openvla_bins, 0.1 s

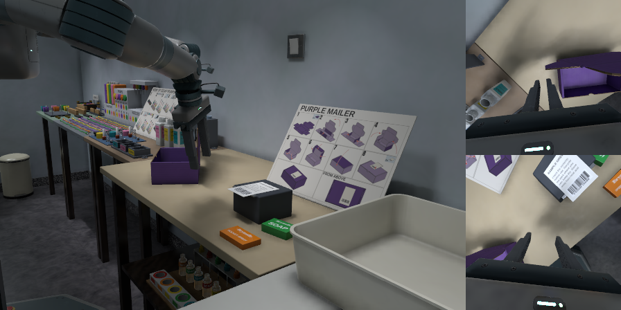R -91 9 1084, 12 88 46, -38 47 -80, 65. L -172 -146 1559, -1 97 23, 6 23 -97, 18. Base. Camera 386, 0 -98 -22

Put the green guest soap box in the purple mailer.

140 133 114 121 135 130 129 128 128 128 128 128 128 35 128 128 128
